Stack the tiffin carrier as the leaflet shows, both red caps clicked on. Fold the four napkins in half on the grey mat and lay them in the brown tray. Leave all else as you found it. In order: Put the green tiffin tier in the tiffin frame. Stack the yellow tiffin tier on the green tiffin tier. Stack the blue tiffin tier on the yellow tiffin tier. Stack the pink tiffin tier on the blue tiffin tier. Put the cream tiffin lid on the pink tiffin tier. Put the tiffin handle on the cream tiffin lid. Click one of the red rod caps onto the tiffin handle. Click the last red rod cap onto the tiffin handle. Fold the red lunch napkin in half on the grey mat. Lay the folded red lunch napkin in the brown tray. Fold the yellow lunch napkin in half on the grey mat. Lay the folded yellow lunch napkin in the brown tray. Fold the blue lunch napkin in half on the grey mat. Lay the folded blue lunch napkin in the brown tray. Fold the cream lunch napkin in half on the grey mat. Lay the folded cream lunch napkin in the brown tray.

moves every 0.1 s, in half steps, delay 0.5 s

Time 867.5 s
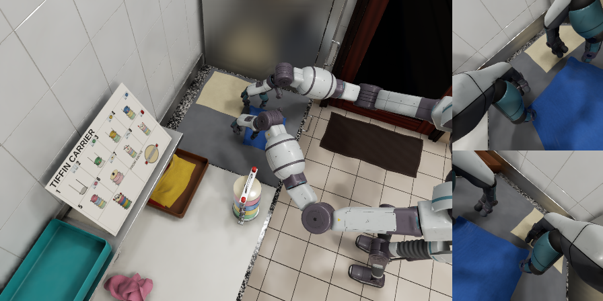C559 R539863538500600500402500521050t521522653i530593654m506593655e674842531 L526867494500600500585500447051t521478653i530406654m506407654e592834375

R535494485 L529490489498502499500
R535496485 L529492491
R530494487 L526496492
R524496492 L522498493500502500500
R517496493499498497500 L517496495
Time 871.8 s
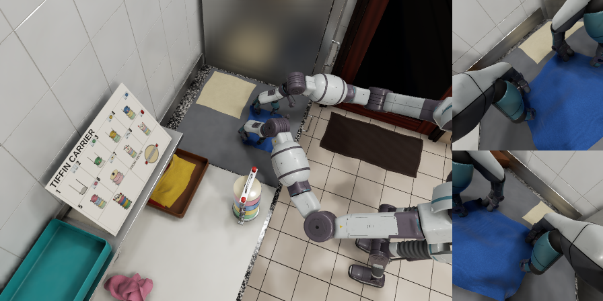C559 R553874533499600501402499520048t521524653i529592654m506592654e688851533 L535876491499600500583501445045t522474653i530408654m506409654e594840369

R498508499t501498500i500501500m500501500 L498508499t499505500i499499500m500498500
R498506499 L500504500t499506500i499498500m500497500
R501500498 L501498498t499507500
R503494497t501498500m500501500 L503494497i500497501m500497501
R509492493t501498500 L508494494t500501501
R516494491498500499500t500499500 L515496493t501498500i501500500m500501500
R518502492 L518500492499500497500t501497500
R515506495t500501500 L513504494
R508510496 L508508496
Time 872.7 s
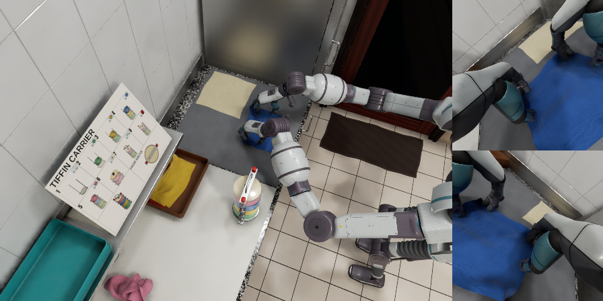C559 R553873533499600500402499520049t521524653i530593654m506593654e688851534 L535876491500600500583500445051t521478653i529408654m506407654e594840369

R503510499 L503510497t500499500
R500506500
L500506500
hold
hold
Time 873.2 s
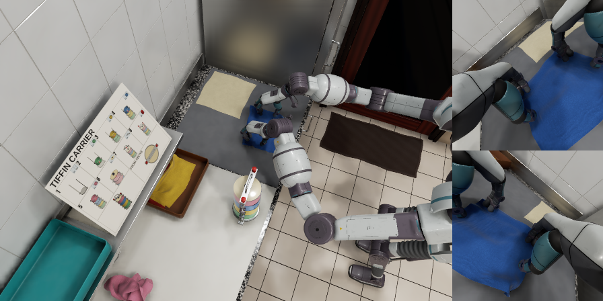C559 R556873531499600500402499520051t522522653i530593654m506593654e691852534 L538875489500600500583500445051t521478653i530407655m506407655e595841367

Rt499500500
R500506500m500499500 L500506500
R500508500 L500508500i499500500
R499510502
L500510500
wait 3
R499512502 Li501500500
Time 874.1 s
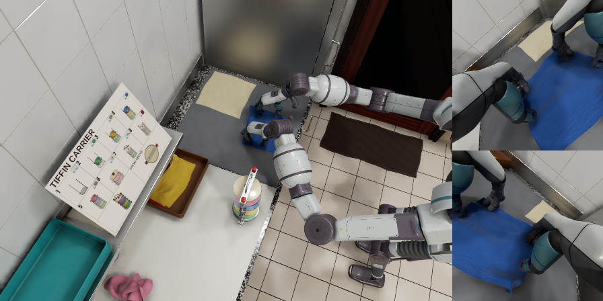C559 R556874531500600500402500520050t521523653i530593654m506593654e691852534 L538876489500600500583500445050t521478653i530407655m506407654e595842366

L500512500
R499510502i501500501
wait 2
Rt500504500i500497500m500497500 Lt500497500i500503500m500503500
Rt500505500i500494500m500495500 L497510501t500495500i500505500m500505500
R500512500m500495500 L500510500
Rt500506500i500497500m500495500 Lt500495500i500505500m500505500
R503512499t500506500i500498499m500495500 L503510499t500495500i500505500m500505500
R504512499m500495500 L501510498t500495500i500505500
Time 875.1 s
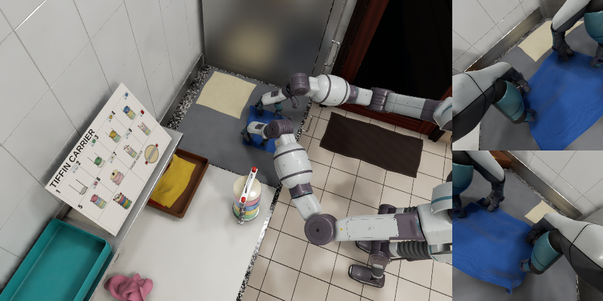C559 R556874531499600500402499520049t521523653i530593655m506593654e691852534 L538876489500600500583500445050t521477653i530407655m506406654e595842366

R504510499t500506499m500495500 L501510496t501494500i500506500m500504501
R502510501t500506500m500495500 L501510496t501494500i500503500m500504501
R502510501m500495500 L503512497t500494499i500502499m500505500
R504510501t500505500m500494500 L503512497t500494499m500506499
R504510501t500507499m500494499 L503510497t500494500m500506500
